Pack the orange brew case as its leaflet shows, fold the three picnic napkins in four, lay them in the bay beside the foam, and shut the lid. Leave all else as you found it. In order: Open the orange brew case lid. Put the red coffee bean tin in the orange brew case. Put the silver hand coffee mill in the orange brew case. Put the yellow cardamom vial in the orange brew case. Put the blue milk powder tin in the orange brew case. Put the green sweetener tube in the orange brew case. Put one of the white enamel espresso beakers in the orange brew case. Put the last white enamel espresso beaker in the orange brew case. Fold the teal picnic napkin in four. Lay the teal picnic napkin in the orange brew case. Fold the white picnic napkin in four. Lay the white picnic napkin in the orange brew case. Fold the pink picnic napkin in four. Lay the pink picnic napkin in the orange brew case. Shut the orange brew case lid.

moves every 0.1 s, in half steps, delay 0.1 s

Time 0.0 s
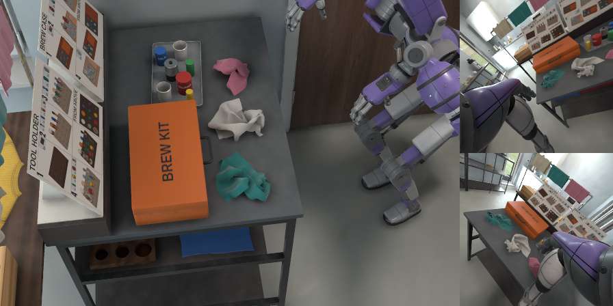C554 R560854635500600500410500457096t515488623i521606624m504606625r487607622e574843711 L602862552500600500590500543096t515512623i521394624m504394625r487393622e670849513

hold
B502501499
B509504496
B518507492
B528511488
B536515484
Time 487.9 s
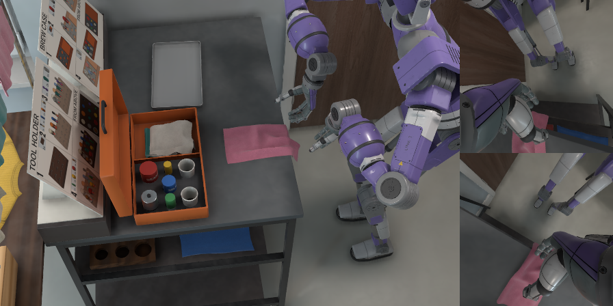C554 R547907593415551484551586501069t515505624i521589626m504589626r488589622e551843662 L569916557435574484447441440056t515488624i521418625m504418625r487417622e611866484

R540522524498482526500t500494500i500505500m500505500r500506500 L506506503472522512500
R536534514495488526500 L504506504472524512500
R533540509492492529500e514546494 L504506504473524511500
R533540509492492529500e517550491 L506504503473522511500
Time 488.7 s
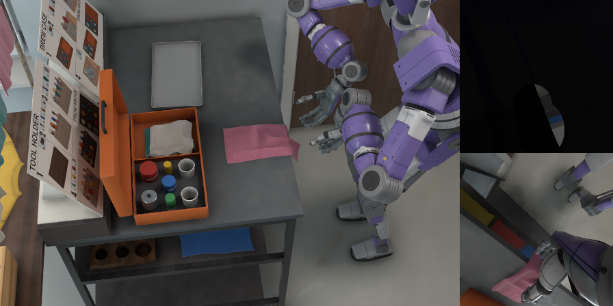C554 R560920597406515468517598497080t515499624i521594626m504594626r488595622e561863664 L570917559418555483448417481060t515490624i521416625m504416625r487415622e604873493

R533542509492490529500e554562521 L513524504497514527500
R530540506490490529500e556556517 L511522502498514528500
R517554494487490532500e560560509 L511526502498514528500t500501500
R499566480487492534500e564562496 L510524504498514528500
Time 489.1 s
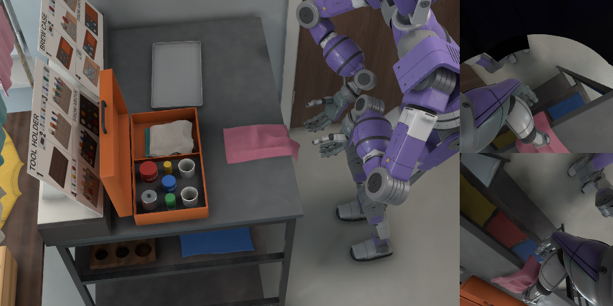C554 R566928598408493462496599490080t515499624i521594626m504594626r488595622e572876667 L572922560407537491464407488070t515495624i521411625m504411625r487411622e610875492

R492572471486492536500e569562485 L510524504498514528500
R491568472486492533500e564556478 L510524504498514528500
R495546482492494520500e542536484 L509524503497516530500
L507524504498516531500t500502500i500498500m500498500r500498500
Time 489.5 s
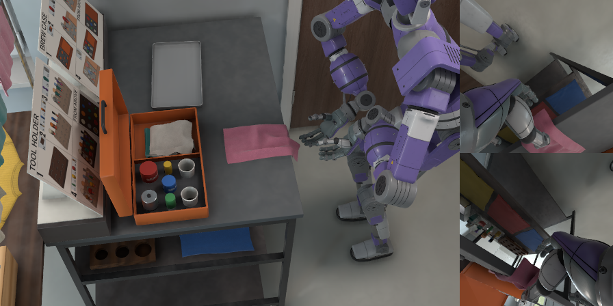C554 R565940593414469459475595481080t515499624i521594626m504594626r488595622e585887664 L574926561401517500483402492070t515496624i521411625m504411625r487411622e615877491

L499532510501514534500t500505500i500495500m500495500r500494500
R497500500 L488542519504512534500m500495500
L481546523504514537500e497526530
L479546522504514537500
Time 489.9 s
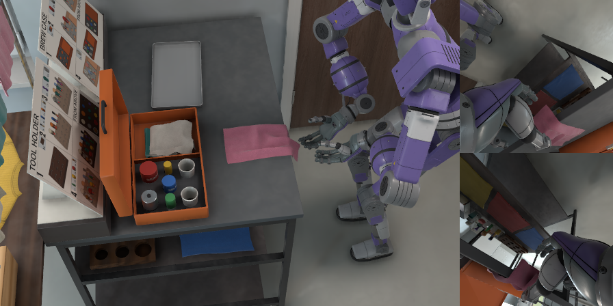C554 R565940592414469459475595481080t515499624i521594626m504594626r488595622e585887664 L572932564401492510507401491079t515500624i521406625m504406625r487405622e617881495

L477546522504514537500
L479544522504512534500
L488528513502508521500
L496510504
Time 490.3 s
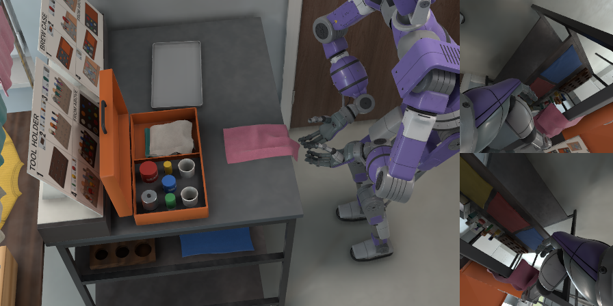C554 R564940592414470459475595481080t515499624i521594626m504594626r488595622e585887664 L568940569407469517529405487080t515500624i521406625m504406625r487405622e617887503

hold
hold
hold
hold
L499502499
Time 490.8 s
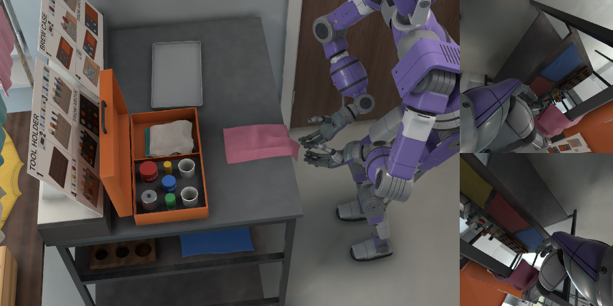C554 R564940592414470459475595481080t515499624i521594626m504594626r488595622e585887664 L568940569406469517529405487080t515500624i521406625m504406625r487405622e617887503

hold
hold
hold
R480500492497500503500t500499500i500501500m500501500r500501500 L476500497502500504500t500502500i500499500m500499500r500499500
R460500484496500507500 L453500492502500507500
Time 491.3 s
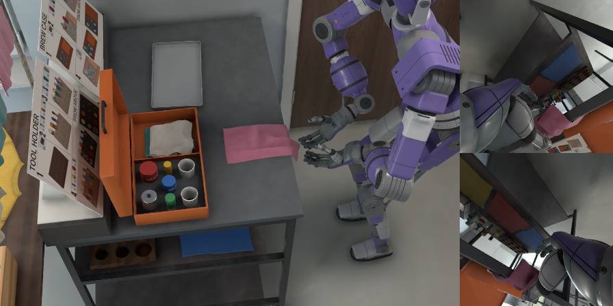C554 R564940592414470459475595481080t515499624i521594626m504594626r488595622e584887663 L568940568406469517529405487080t515500624i521406625m504406625r487405622e616887503

R446502485495500511500i500501500 L439500489500500511500t500501500
R444504489495500511500 L440502491502500513500e472498512
R446502493495500511500 L447502492502500513500
R450498495495500509500t501502500i500498500m500499500r500499500 L452500493502500510500t500498500i500501500m500501500r500501500
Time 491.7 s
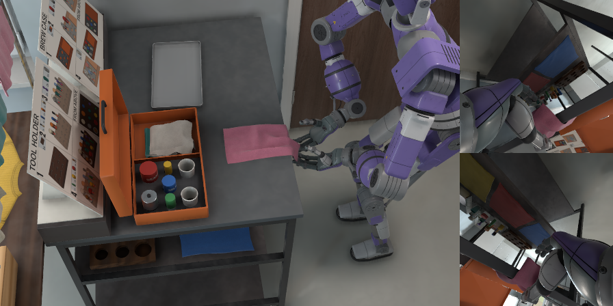C554 R554941590417461461468592477082t514498624i521595626m504595626r488596622e582887660 L556940566409461517537408486082t515502624i521405625m504405625r487404622e611886505

R467488497t501505501r500498500 L469488495r500502500
R487478499t500502500i500499500m500498500r500499500e483486506 L487476499t500496500i500503500m500503500
R500472500501500499500t500502500m500499500r500496500 L500472500t500495500m500502500r500504500
R506470500503500497500t500507500i500496500m500498499r500495500 L504472501500500497500t500490501i500506501m500503500r500506500
